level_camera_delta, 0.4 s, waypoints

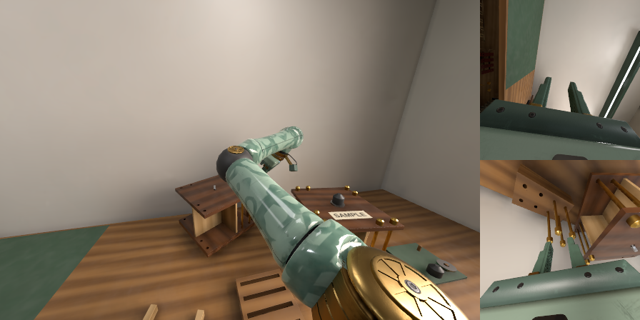R 91 277 642, -44 85 28, -55 0 -84, 30. L -570 237 -313, -35 0 94, 0 -100 0, 34. Base. Head -60 18. Camera 1244, 0 30 95, 100 0 0

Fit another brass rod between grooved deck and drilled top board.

R493533504500500499500 L500500500 B500500500 E501500
